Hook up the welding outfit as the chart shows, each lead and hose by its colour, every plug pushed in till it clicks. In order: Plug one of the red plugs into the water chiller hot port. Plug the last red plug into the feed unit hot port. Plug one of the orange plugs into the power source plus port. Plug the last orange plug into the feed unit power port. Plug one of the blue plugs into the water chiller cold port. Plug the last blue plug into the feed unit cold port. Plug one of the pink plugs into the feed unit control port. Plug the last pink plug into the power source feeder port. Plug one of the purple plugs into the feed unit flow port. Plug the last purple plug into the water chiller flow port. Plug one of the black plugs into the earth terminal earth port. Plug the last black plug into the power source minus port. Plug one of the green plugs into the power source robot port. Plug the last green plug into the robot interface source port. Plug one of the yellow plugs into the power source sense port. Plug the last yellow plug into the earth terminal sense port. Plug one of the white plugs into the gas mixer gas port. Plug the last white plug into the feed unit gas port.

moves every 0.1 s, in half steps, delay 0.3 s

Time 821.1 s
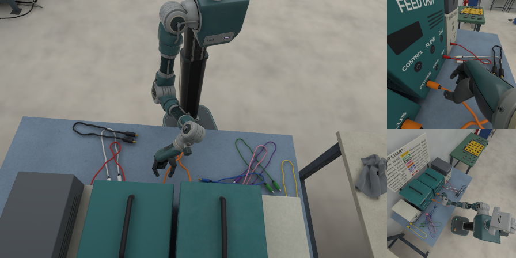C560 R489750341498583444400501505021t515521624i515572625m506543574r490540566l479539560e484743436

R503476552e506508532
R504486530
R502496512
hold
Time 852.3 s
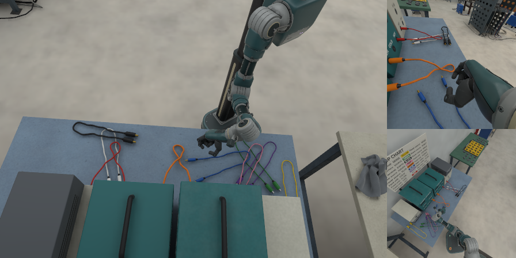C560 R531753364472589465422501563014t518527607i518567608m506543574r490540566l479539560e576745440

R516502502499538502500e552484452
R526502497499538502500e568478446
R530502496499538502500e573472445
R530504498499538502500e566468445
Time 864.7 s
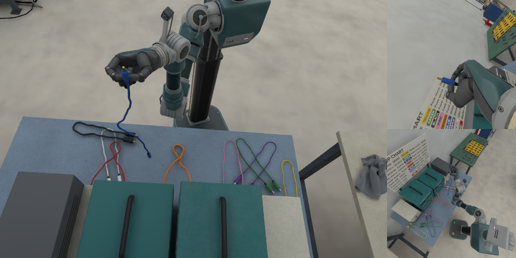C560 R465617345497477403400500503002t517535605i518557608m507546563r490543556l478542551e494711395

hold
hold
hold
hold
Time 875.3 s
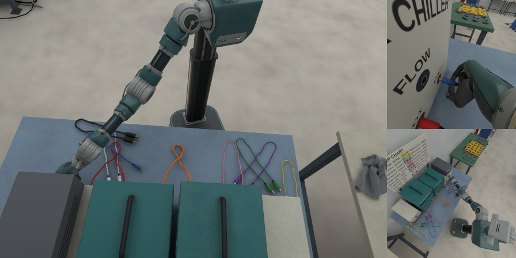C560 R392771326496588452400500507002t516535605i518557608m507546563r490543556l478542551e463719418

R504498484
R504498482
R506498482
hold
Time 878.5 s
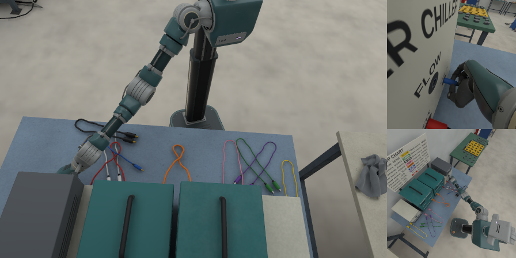C560 R392770323496588452400500508001t514536604i518558608m507546563r490543556l478542551e464716414

Rt500499500i499500500
Ri499500500
R504498502t500498500i500500499
Rt500497501i500501499
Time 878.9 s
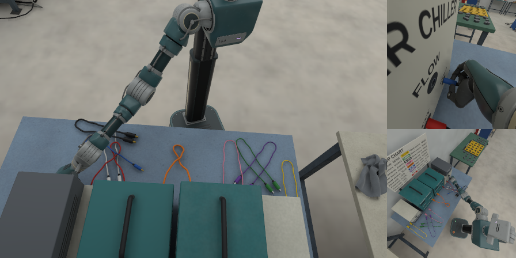C560 R392770323496588452400500508002t514535605i519559609m507546563r490543556l478542551e464718415

Rt500494501i499506498m500499502r500499501l500499501
Rt501491501i499509498m500498506r500499502
Rt502494501m500498507r500498506l501498505
Rt503498500i500503500m500499507r500499504l501499504
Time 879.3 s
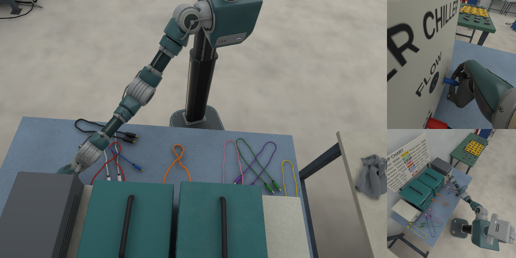C560 R392770323497588452400500507006t514533605i518561609m507546563r490543556l478542551e464718415

R502496504t502500500m500500505r500499507l501499506
R502486510i500499501m500500504r500499505
R504472518r500499503l500499503
R504460524i500499500r500500502
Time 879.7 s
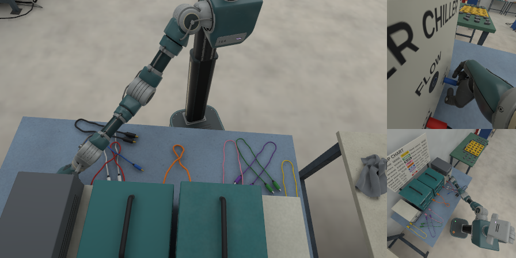C560 R392770323497588452400500507016t516525606i517570607m507543570r490541561l479540555e464718415

R504454532r500500501l500500501e486514534
R506452542500498500500
R506450554
R506450564500496500500
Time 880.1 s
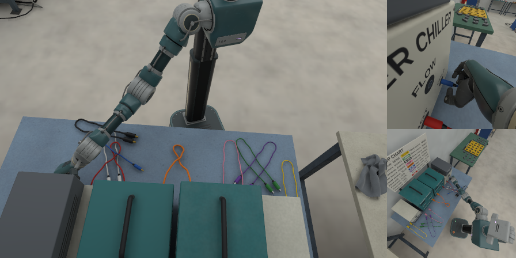C560 R392764327496588452400500507016t517525606i517569608m507543574r490540566l478539559e462722422

R506450572
R504450576500496500500
R504450576
R504458566
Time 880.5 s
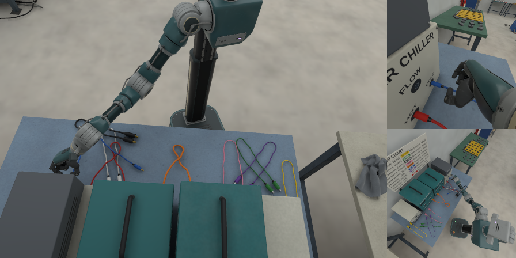C560 R393754338497588452400500506016t517525606i517569608m507543574r490540566l479539560e460727434

R504466552500498500500
R504480530
hold
hold
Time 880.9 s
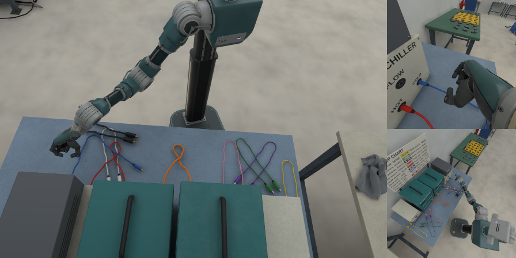C560 R394744353497588452400499505016t517525606i517569608m507543574r490540566l479539560e459730445

hold
hold
hold
R516502504500490500500
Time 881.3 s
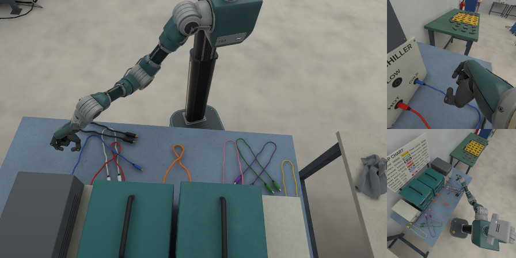C560 R394743355498588452400500504016t517525606i517569608m507543574r490540566l479539560e459730446

R532506504500480500500
R546510508500470500500t500503499i500497499m500500499r500500499l500500499e500508538
R554510506498464500500t501501500i500499500m499500500r499500500l501500500e498506544
R558512508498462500500t500502500i500498500r500500499
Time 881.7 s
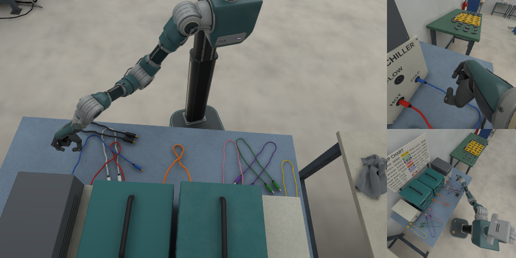C560 R397744355501588452400500497016t517525606i517569608m507543574r490540566l479539560e459731448

R558512506498462500500t500500501i500500501r500500501
R558512506500462500500
R558512506500462498500
R558512506498462498500
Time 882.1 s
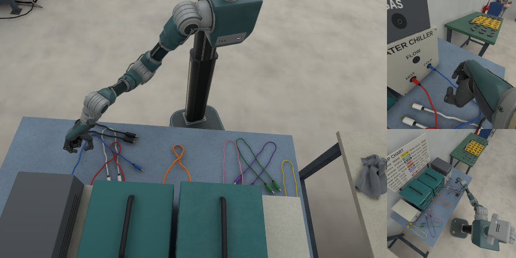C560 R409746356514587453404499471013t517527606i517567608m506543574r490540566l479539559e460733457

R558512506498462500500
R558512504500462500500
R558512504500462498500
R558512504500462498500
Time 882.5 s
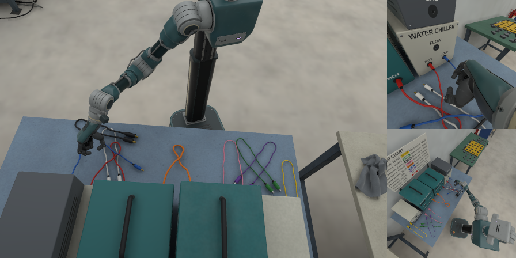C560 R421749358526587459416499446013t517527607i517567608m506543574r490540566l479539560e460733464

R558512504498462500500
R558514504498464500500
R560518502500466498500
R558528498500470498500
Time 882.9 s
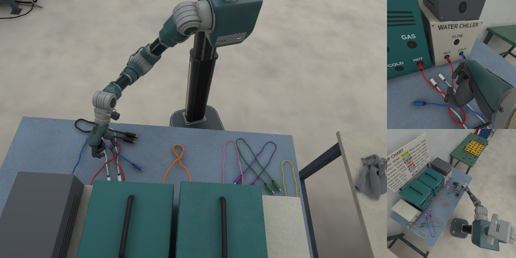C560 R434752358537587467434500425013t517527607i517567608m506543574r490540566l479539560e458732469

R552542492500478500500
R544554488500488500500
R534552488
R520532494
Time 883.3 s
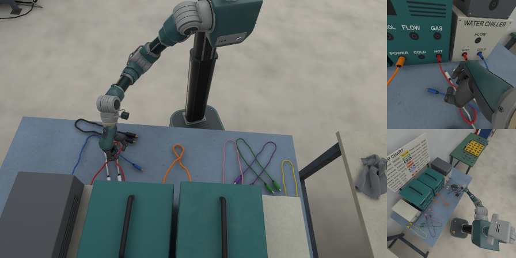C560 R444757358543587475450500413013t517527607i517567608m506543574r490540566l479539560e457731470

R508510498
hold
hold
R506510500
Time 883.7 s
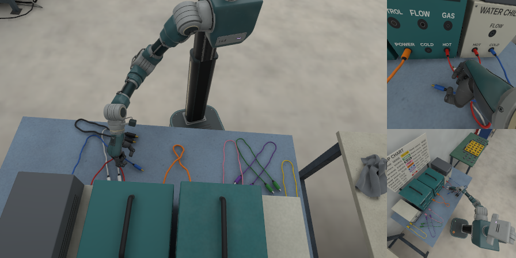C560 R450766356544587477453500412013t517527607i517567608m506543574r490540566l479539560e461734469

R510522498
R516534496
R518538496
R518538496498500500500
R516536496
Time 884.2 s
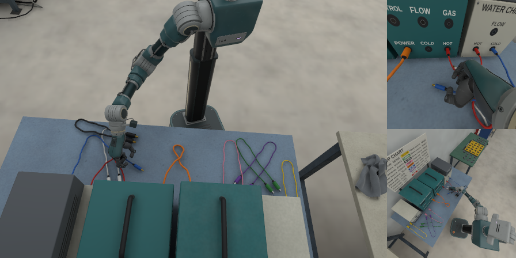C560 R451769356544587477453500412013t517527607i517567608m506543574r490540566l479539560e463735468

R514530496
R512524496
R510518498
R508512498
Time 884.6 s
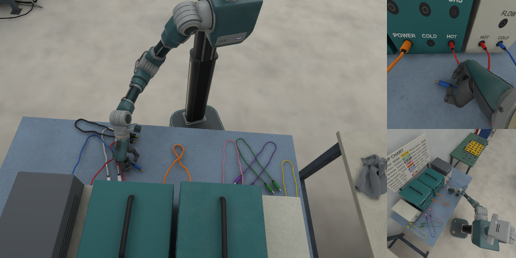C560 R454776355544587477454500411013t517527607i517567608m506543574r490540566l479539560e465737468

R506506500
hold
hold
Rr500500499
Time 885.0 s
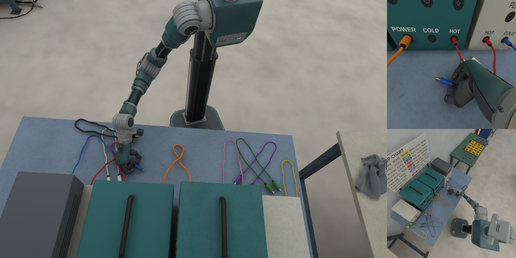C560 R456781354544587477454500411013t517527607i517567608m506543574r490540566l479539560e467738467

hold
R504500500
R506500500
R508500498
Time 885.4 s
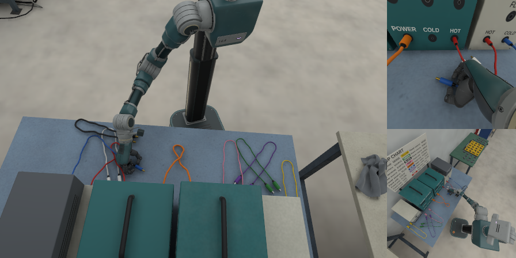C560 R457781354544587477453500411013t517527607i517567608m506543574r490540566l479539560e467738467

R508500498
R506502500r500500501
hold
hold
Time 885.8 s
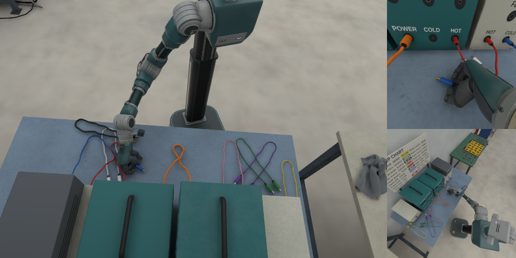C560 R458781353544587477454500411013t517527607i517567608m506543574r490540565l479539560e468738466

Rt500503500i500497500
Rt501505500i501494500
hold
Rt500503500i501494500
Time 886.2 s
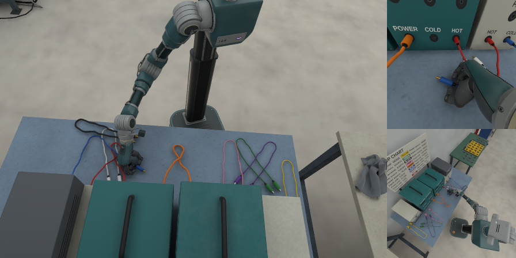C560 R458781353544587477453500411013t517527606i517567608m506543574r490540566l479539560e468738466

Ri501494500
Rt499502500i500494500
Rt500502498i500495497
Rt501511495i502488493m501501498r500500497l500500498
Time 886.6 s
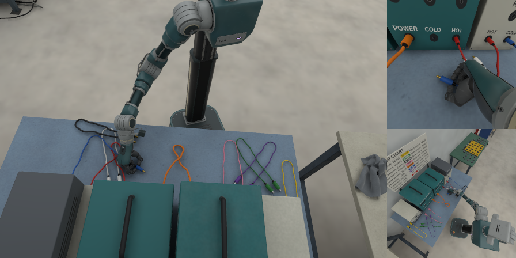C560 R458781353544587477454500411005t518532607i518560609m506543574r490540566l479539560e468738466

Rt502518490i504482488m501500497l500500497
Rt502515492i503485491m500500497r500500497
Rt501510496i502490495m500500497r500500497l501500497
Rt501508497m500500497r500500497
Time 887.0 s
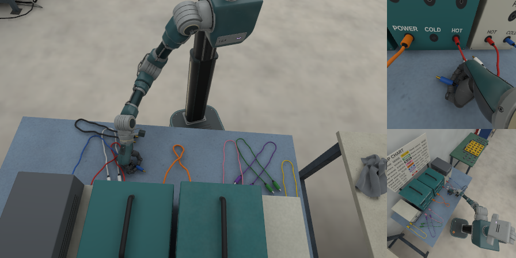C560 R458782353544587477454500411003t518533606i519557608m506543572r490540565l479539558e468738466

Rt501509496m500500497r500500497l501501498
Rm500500497r500500497l500500498
hold
Rm500500497r500501497l500500498
